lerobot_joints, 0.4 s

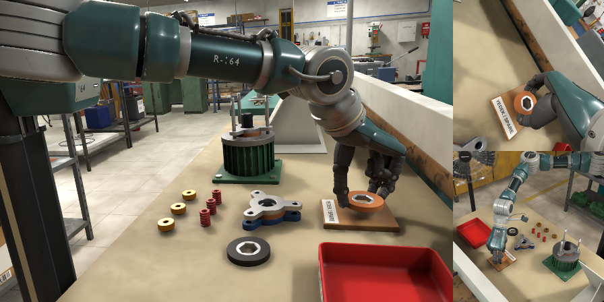R joints 89 55 -101 76 96 -42 -6, 662 -282 39, -1 0 -100, 90 43 -1, 52, tips 15 12 124, 24 78 125, 6 80 125, -9 41 57, -21 40 52. Torso joints 610. Base. Camera 484 -772 264, -6 96 -28, 100 5 -7
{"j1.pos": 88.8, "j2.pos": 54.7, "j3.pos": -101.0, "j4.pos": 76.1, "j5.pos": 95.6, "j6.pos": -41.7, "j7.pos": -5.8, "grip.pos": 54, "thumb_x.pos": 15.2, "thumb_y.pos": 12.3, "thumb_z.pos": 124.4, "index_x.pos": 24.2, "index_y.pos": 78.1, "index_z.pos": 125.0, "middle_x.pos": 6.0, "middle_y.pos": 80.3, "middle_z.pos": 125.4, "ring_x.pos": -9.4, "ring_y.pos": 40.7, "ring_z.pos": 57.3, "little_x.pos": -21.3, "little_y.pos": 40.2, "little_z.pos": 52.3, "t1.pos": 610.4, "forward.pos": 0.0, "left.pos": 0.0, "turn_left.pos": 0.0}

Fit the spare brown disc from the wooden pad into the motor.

{"j1.pos": 100.2, "j2.pos": 55.3, "j3.pos": -101.9, "j4.pos": 78.0, "j5.pos": 98.8, "j6.pos": -51.3, "j7.pos": -4.3, "grip.pos": 39, "thumb_x.pos": 16.3, "thumb_y.pos": 36.3, "thumb_z.pos": 120.4, "index_x.pos": 23.0, "index_y.pos": 65.8, "index_z.pos": 123.2, "middle_x.pos": 5.8, "middle_y.pos": 67.5, "middle_z.pos": 122.8, "ring_x.pos": -10.4, "ring_y.pos": 41.6, "ring_z.pos": 56.5, "little_x.pos": -21.1, "little_y.pos": 40.7, "little_z.pos": 51.8, "t1.pos": 609.6, "forward.pos": 0.0, "left.pos": 0.0, "turn_left.pos": 0.0}
